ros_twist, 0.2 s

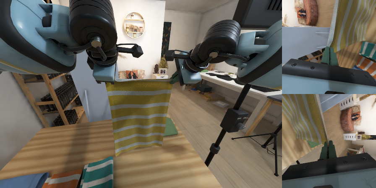R 602 -90 749, 69 27 -67, 66 15 74, 3. L 523 154 776, 70 23 -68, -68 -7 -73, 3. Base. Head 6 26. Camera 190 9 878, 90 9 -44, 10 -100 0

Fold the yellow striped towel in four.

right_twist: {linear: {x: 0.002, y: 0.011, z: 0.082}, angular: {x: -0.28, y: -0.08, z: 0.05}}
right_gripper: {position: 0.000}
left_twist: {linear: {x: -0.008, y: 0.017, z: -0.012}, angular: {x: -0.31, y: -0.18, z: 0.36}}
left_gripper: {position: 0.004}
cmd_vel: {linear: {x: 0.000, y: 0.000}, angular: {z: 0.00}}
head: {pan: 0.00, tilt: 0.00}
